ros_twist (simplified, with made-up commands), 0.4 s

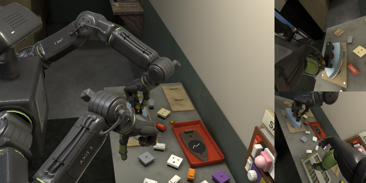R 378 -276 212, 0 0 -100, 82 57 0, 68, tips 15 5 125, 24 88 126, 6 88 126, -10 40 66, -21 39 59. L 437 18 141, 0 0 -100, 59 -81 0, 16, tips 15 -31 124, 24 -62 125, 6 -62 125, -10 -43 56, -22 -42 51. Base. Camera 271 -856 782, 15 82 -55, 99 -16 3

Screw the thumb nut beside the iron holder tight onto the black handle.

right_twist: {linear: {x: 0.000, y: 0.000, z: 0.000}, angular: {x: 0.00, y: 0.00, z: 0.00}}
right_gripper: {position: 0.068}
right_thumb: {thumb_x: 0.000, thumb_y: 0.000, thumb_z: 0.000}
right_index: {index_x: 0.000, index_y: 0.000, index_z: 0.000}
right_middle: {middle_x: 0.000, middle_y: 0.000, middle_z: 0.000}
right_ring: {ring_x: 0.000, ring_y: 0.000, ring_z: 0.000}
right_little: {little_x: 0.000, little_y: 0.000, little_z: 0.000}
left_twist: {linear: {x: -0.001, y: -0.004, z: -0.016}, angular: {x: 0.00, y: 0.00, z: 0.00}}
left_gripper: {position: 0.001}
left_thumb: {thumb_x: 0.000, thumb_y: 0.000, thumb_z: 0.000}
left_index: {index_x: 0.000, index_y: 0.000, index_z: 0.000}
left_middle: {middle_x: 0.000, middle_y: 0.000, middle_z: 0.000}
left_ring: {ring_x: 0.000, ring_y: 0.000, ring_z: 0.000}
left_little: {little_x: 0.000, little_y: 0.000, little_z: 0.000}
cmd_vel: {linear: {x: 0.000, y: 0.000}, angular: {z: 0.000}}
